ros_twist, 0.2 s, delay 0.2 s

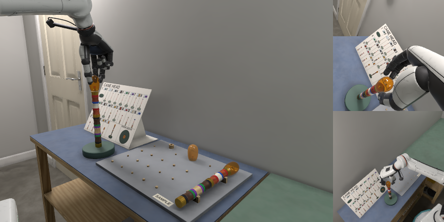R 513 283 330, -1 -2 -100, 67 74 -2, 50, tips 21 31 176, 33 102 178, 9 102 178, -14 57 94, -30 56 84. Base. Camera 220 -689 429, 54 80 -24, 83 -56 0

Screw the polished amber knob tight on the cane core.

twist: {linear: {x: 0.004, y: 0.004, z: -0.003}, angular: {x: -0.01, y: -0.02, z: 1.22}}
gripper: {position: 0.050}
thumb: {thumb_x: 0.000, thumb_y: 0.000, thumb_z: 0.000}
index: {index_x: 0.000, index_y: 0.000, index_z: 0.000}
middle: {middle_x: 0.000, middle_y: 0.000, middle_z: 0.000}
ring: {ring_x: 0.000, ring_y: 0.000, ring_z: 0.000}
little: {little_x: 0.000, little_y: 0.000, little_z: 0.000}
cmd_vel: {linear: {x: 0.000, y: 0.000}, angular: {z: 0.00}}
